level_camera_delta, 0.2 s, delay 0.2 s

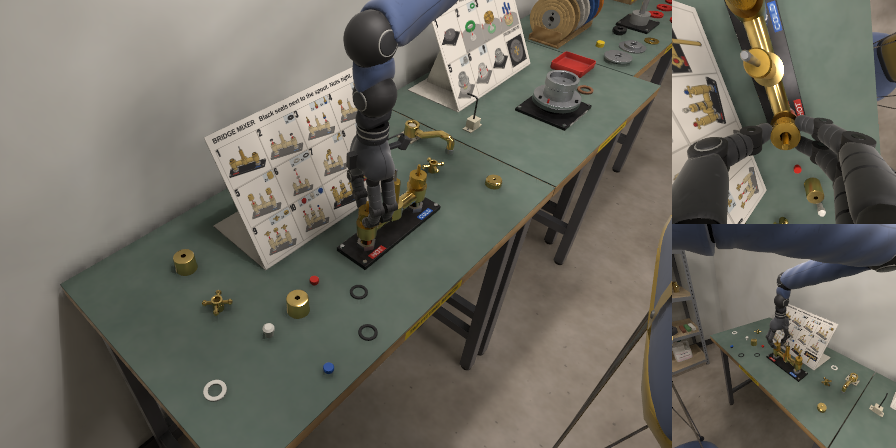R 64 730 817, -1 100 -1, 44 0 -90, 27, tips 0 -26 176, 15 23 177, -15 25 177. Camera 844, 0 69 73, 100 0 0

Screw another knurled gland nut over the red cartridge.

R501501500500588500486t500511496i500496499m500489498
